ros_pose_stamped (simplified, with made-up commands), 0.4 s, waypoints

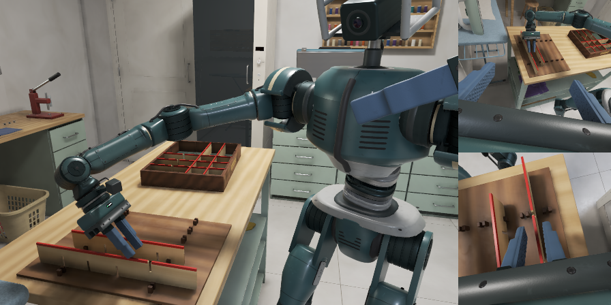R 529 -279 92, -30 53 -79, 87 50 1, 24. L 504 204 472, 6 -89 -46, -100 -7 0, 110. Base. Camera 837 310 523, -69 -65 -31, -69 72 0
right_pose: {position: {x: 0.5294, y: -0.2788, z: 0.0915}, orientation: {x: -0.474, y: -0.820, z: -0.165, w: 0.277}}
right_gripper: {position: 0.0244}
left_pose: {position: {x: 0.5042, y: 0.2039, z: 0.4724}, orientation: {x: 0.625, y: -0.581, z: 0.380, w: 0.357}}
left_gripper: {position: 0.1100}
base: {forward: 0.0000, left: 0.0000, turn_left: 0.000}

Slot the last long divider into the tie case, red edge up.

right_pose: {position: {x: 0.5292, y: -0.2792, z: 0.0322}, orientation: {x: -0.474, y: -0.821, z: -0.162, w: 0.275}}
